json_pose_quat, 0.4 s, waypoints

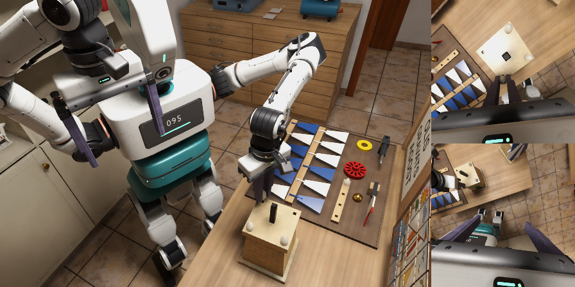R 331 -171 516, 0 0 -100, 0 -100 0, 128. L 426 104 222, 0 0 -100, -4 -100 0, 18. Base. Camera 776 -234 888, -62 36 -69, 56 82 -8
{"right": {"position": [0.331, -0.171, 0.516], "rotation": [0.000, -1.000, 0.000, 0.000], "gripper": 0.128}, "left": {"position": [0.426, 0.104, 0.222], "rotation": [0.002, -1.000, 0.018, -0.001], "gripper": 0.018}, "base": [0.000, 0.000, 0.000]}

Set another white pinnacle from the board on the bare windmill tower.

{"left": {"position": [0.425, 0.105, 0.212], "rotation": [-0.002, -1.000, 0.014, -0.003], "gripper": 0.000}}
